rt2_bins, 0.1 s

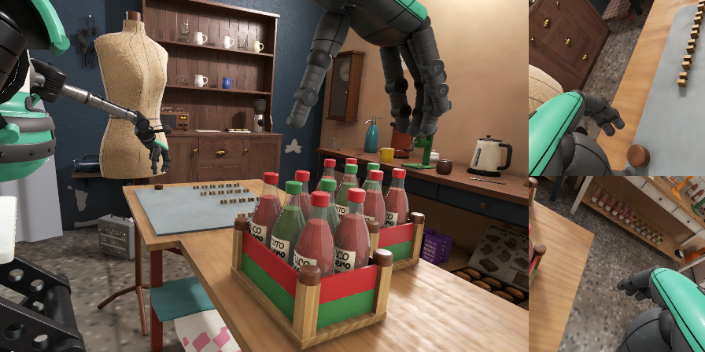R 354 -423 359, 0 1 -100, 94 -35 -1, 96, tips 15 -12 123, 21 106 124, 4 106 125, -13 107 122, -28 104 102. L 519 669 88, 0 -1 -100, -77 -63 0, 46, tips 15 -16 124, 24 -77 125, 6 -77 125, -10 -41 66, -21 -39 59. Base. Camera 93 -646 368, 57 80 -21, 82 -57 6

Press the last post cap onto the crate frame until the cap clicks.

0 128 128 128 128 128 128 0 128 128 128 128 128 128 128 128 128 128 128 128 128 128 128 128 130 124 128 128 128 133 128 128 128 128 128 128 128 128 128 128 128 128 128 128 128 128 128 128
